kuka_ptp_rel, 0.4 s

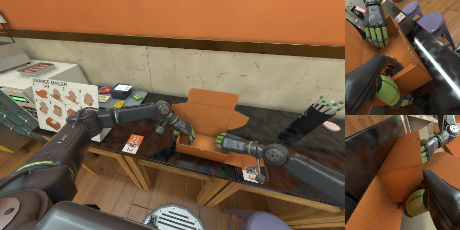R joints 50 62 -73 109 92 -23 -71, 472 -156 17, 56 16 -81, -2 98 19, 15, tips 13 34 123, 21 64 125, 4 64 125, -13 64 122, -28 65 109. L joints 69 35 -83 91 98 -56 -44, 453 47 17, 0 -2 -100, 3 100 -2, 55, tips 15 -11 124, 21 -82 126, 4 -82 125, -13 -82 122, -28 -84 109. Torso joints 337. Base. Camera 98 20 550, 70 17 -70, 23 -97 0

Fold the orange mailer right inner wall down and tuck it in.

R: PTP_REL {A1 1.12, A2 0.61, A3 0.24, A4 1.06, A5 -0.53, A6 -1.43, A7 2.39}
R: GRIP(38.8)
R: SET_thumb({thumb_x 1.2, thumb_y -10.8, thumb_z -0.1})
R: SET_index({index_x -0.1, index_y 0.3, index_z 0.4})
R: SET_middle({middle_x 0.0, middle_y 3.5, middle_z 0.0})
R: SET_ring({ring_x -0.1, ring_y 3.8, ring_z -0.1})
R: SET_little({little_x 0.3, little_y 6.3, little_z 0.1})
L: PTP_REL {A1 0.00, A2 0.03, A3 0.00, A4 0.05, A5 -0.01, A6 0.01, A7 0.01}
L: GRIP(56.3)
